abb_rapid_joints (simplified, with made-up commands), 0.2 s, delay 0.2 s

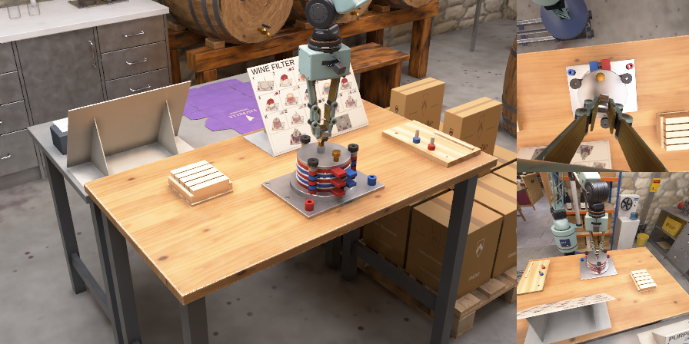R joints -24 31 92 0 56 39, 756 320 171, 1 0 -100, 25 97 0, 21. Torso joints 40. Camera -433 1355 899, 72 -49 -48, -57 -82 -2
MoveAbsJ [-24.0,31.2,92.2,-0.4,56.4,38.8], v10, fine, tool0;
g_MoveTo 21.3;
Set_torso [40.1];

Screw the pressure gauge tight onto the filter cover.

MoveAbsJ [-23.8,31.2,92.1,0.2,56.6,75.0], v20, fine, tool0;
g_MoveTo 16.7;
